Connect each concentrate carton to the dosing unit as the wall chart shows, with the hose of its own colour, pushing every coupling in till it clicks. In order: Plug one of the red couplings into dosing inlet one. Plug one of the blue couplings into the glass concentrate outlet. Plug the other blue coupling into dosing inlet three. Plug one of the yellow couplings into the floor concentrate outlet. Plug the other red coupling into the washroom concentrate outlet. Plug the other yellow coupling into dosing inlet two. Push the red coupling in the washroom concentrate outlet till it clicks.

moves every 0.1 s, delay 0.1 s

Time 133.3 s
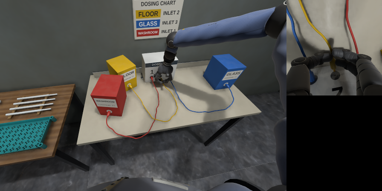C549 R543658429490599506401490503001t500485659i515503660m485513661e624527358 E500548

hold
hold
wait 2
Rt500510494i500492496m500491495
Ri500493497m500492496
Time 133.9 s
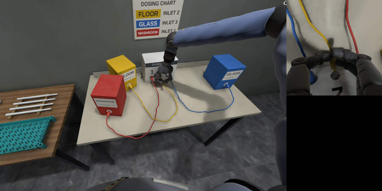C549 R543658429490599506401490503001t500485659i515503660m485513661e624527358 E500548

Ri500493496m500491495
Rm500492496
R499498501
R498497504
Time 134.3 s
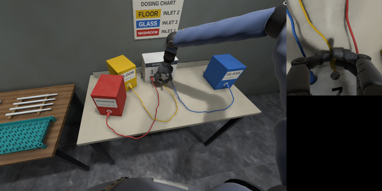C549 R543658429490599506401490503001t500485660i515503660m485513661e624527358 E500548

R497497506499501500500t500510494
R497498506
R498498506
R498498505
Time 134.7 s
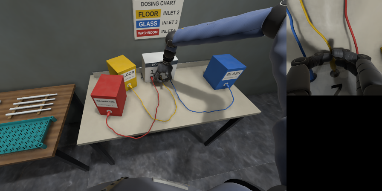C549 R542658432490599505401490504001t500484660i515503659m485513661e622528359 E500548

R498498506
R497499509
R497499511t500511493m500491495
R496498512t500513492i500491495m500490494
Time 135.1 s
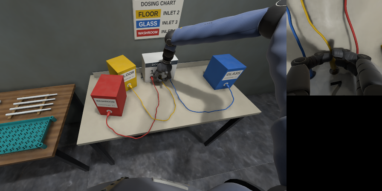C549 R541658435490599505401490504001t500484660i515503659m485513661e619529360 E500548

R496498511t500515491i500490495m500488494
R497497510t500516490i500489494m500487494
R498498505t500518489i500488493m500486493
R499498500t500519487i500486491m500485491
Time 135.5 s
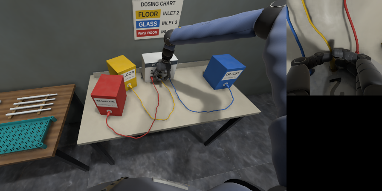C548 R541658438490599505401490504001t500484660i515502659m485512660e618529362 E500548

R500498498
hold
hold
Rt500517489i500489493m500487493
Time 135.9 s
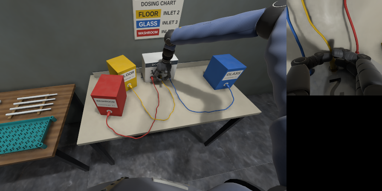C549 R541658437490599505401490503000t500484660i515502659m485512660e619529360 E500548

Rt500505494i500504498m500499497
Rt500490499i500522501m500513500
Rt500483499i500528501m500513499
Rt500481501i500527502m500517500
Rt500488500i500514500m500517500
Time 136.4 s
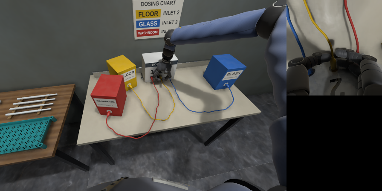C549 R541658437490599505401490503026t500473658i515523660m485522659e619529360 E500548

Rt500496500i500505500m500515500
Rm500511500
Rt500501500m500506500
Rm500503500
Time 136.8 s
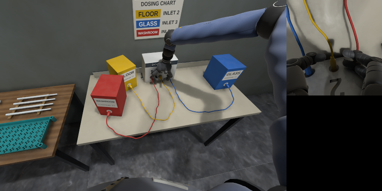C549 R541658437490599505401490503046t500466658i515532660m485537660e619529360 E500548

Rm500501500
Rm500499500
Rm500498500
Rm500497501
Rm500497501
Rm500497501
Rm500497500
Rm500497500
R500496498m500497500
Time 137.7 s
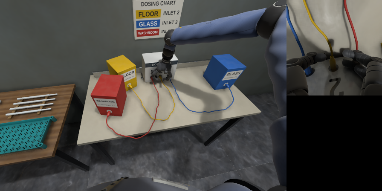C549 R541658437490599506401490503043t500467658i515532660m485533661e619529360 E500548

R500490494m500497499
R498484488e503491497
R497481481e505487495
R494479473500500499500m500501500
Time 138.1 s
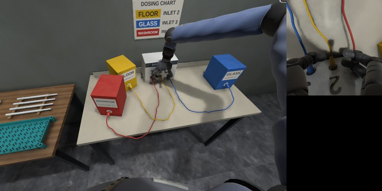C549 R540652432490599505401490503042t500467658i515532660m485531660e621524358 E500548

R490481465
R485484458
R482487454499501499500e507494495
R481491451e505494496
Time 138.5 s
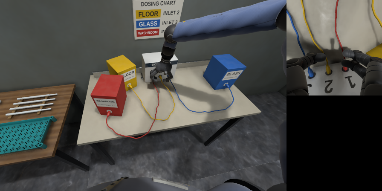C549 R536646417491599506401490504042t500467658i515532660m485531660e626520355 E500548

R479494451e502496498
R478496451499501500500e499498500
R477497450e497498501
R477498450500501499500
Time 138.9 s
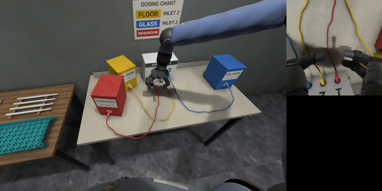C549 R527644396491599506401491505042t500467658i515532660m485531660e627518354 E500548

R476498451
R476498452e487500506
R476498452e484498507
R474498452499501499500e479498510
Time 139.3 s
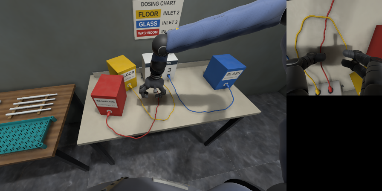C549 R517643375492599507401492506042t500467658i515532660m485531660e622516356 E500548

R472498453e473500512
R469498455499501499500e468499513
R467498457499501499500e461498513
R463498461500501499500e455499514
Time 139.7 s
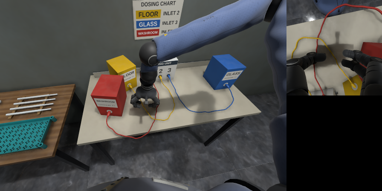C549 R505643355494600507401493508042t500467658i515532660m485531660e609515361 E500548

R459498465500502499500e449499514
R455499471499502499500e444499512
R452499477500502499500
R449499484500502499500
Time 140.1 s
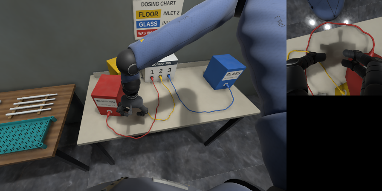C549 R484643341496600507401495511042t500467658i515532660m485531660e578513368 E500548

R447498491500502498500
R448500497500503498500e443502501
R448502501500503499500e448503499
R451504505501502499500e455507499
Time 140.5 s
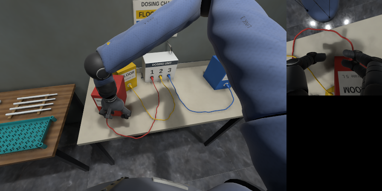C549 R465643339499600507401498515042t500467658i515532660m485531660e558513369 E500548

R458507508501502500500e462510498
R469511509
R481514509501501500500
R490512506
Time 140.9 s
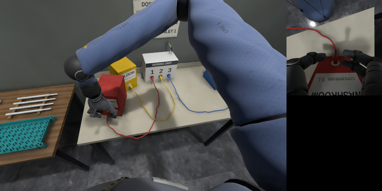C549 R448648343501600508402500518042t500467658i515532660m485532660e538518368 E500548

R496506503
hold
hold
hold
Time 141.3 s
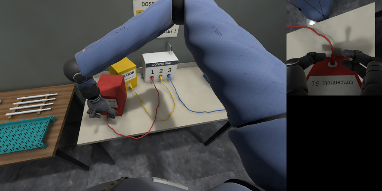C549 R447650344501600508402499518042t500467658i515532660m485532660e537519368 E500548

R500499499
hold
R501499499
hold
hold
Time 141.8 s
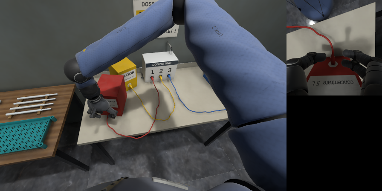C549 R447650344500600508402499518042t500467658i515532660m485532660e538519369 E500548

hold
R500505501t500506500i500495500m500495500
R500510504
R499512505i500495500
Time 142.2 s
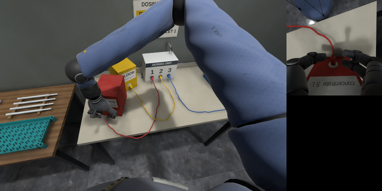C548 R448652345501600508402499518038t500469658i515530660m485530660e538520369 E500548

R499511504t500503500i500495500m500495500
R500509502500501500500i500495500m500495500
R500508501t500502500i500495500
R499506500500500500500t500503500i500495500m500495500
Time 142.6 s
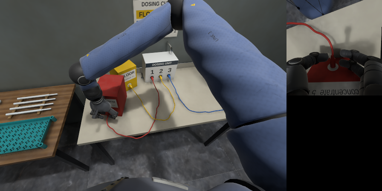C549 R448657347501600508402499519028t500473658i515524660m485524660e538524370 E500548

R499504500t500503500i500495500m500495500
R500502500t500504500i500495500
Rt500504500i500495500m500495500
Rt500504500i500495500m500495500
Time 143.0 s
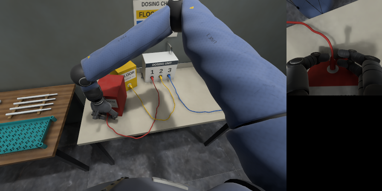C549 R448659347501600508402499519019t500477659i515518660m485519660e538526370 E500548

Rt500504500i500495500
R499499499t500504500i500495500m500495500
Rt500504500i500495500m500495500
Rt500505500i500495500m500501500
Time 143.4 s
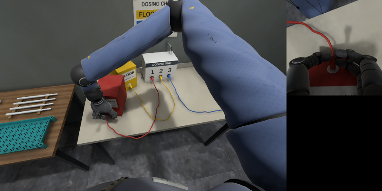C549 R448659347501600508402499518010t500481659i515512660m485514660e538526370 E500548

Rt500505500i500495500m500501500
Rt500500499i500495500
Ri500495500
Ri500495500
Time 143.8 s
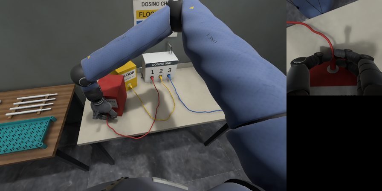C549 R448659347501600508402499518006t500482660i515508660m485515661e538526370 E500548

Rt500506497i500498498m500497498
Rt500511495i500496496m500494497
Rt500512495i500495496m500493497
hold
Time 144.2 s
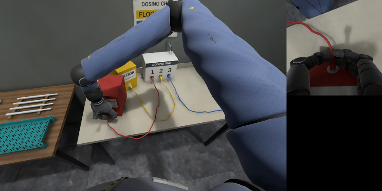C549 R448659347501600508402499519002t500485659i515506659m485514660e538526370 E500548

Rt500509495
R499499500t500509495i500494497m500493497
R499499501500500498500t500510495i500493497e496497499
R500499502499500493500t500510494i500493496m500492496e481494495
R499500502500500492500t500512493i500491495m500490495
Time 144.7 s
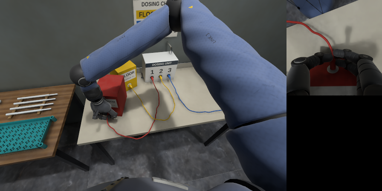C548 R448659347505600507402504518002t500485659i515506659m485514660e534524369 E500548

R499500503500500501500t500514491i500490494m500489494
R500499503500500507500t500516490i500489493m500488494
R502499504500500501500t500517489i500488492m500487493
R501499505500500495500t500518489i500487492m500486493
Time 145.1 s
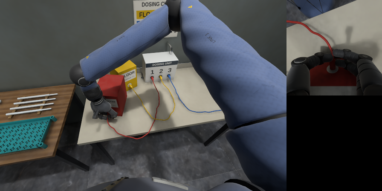C548 R447659348503600507402502519001t500486658i515505659m485513659e535525370 E500548

R499499504500500501500
R499498504501500508500
R501498501
R500499498500500500500
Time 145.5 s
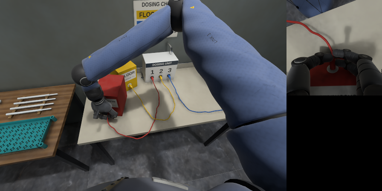C548 R447659348499600508402497518000t500486658i515505659m485513660e539526371 E500548

hold
hold
hold
Rt500516489i500488493m500487493
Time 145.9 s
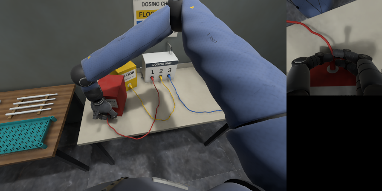C549 R448659347500600508402499518000t500486659i515505659m485512660e538526370 E500548

Rt500505498i500501501m500498500
Rt500487506i500523508m500517507
Rt500478508i500528510m500525508
Rt500474506i500532508m500525507
